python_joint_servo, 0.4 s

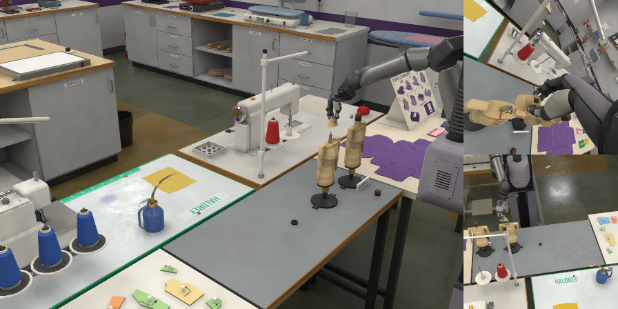R joints 161 0 9 100 137 39 -114, 543 -148 1116, 0 -1 -100, 87 -49 0, 18, tips 14 23 105, 20 54 105, 5 54 105, -8 37 46. Torso joints 779. Base. Camera -314 1421 1795, 59 -68 -43, -75 -66 0
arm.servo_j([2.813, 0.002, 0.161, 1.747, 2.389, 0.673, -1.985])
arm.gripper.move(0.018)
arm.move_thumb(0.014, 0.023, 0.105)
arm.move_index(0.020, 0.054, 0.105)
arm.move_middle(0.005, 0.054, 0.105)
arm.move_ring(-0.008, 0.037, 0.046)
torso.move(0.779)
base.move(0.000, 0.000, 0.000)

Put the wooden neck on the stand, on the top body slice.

arm.servo_j([2.823, -0.028, 0.216, 1.803, 2.353, 0.659, -1.864])
arm.gripper.move(0.003)
arm.move_thumb(0.016, 0.036, 0.101)
arm.move_index(0.019, 0.044, 0.102)
arm.move_middle(0.005, 0.050, 0.104)
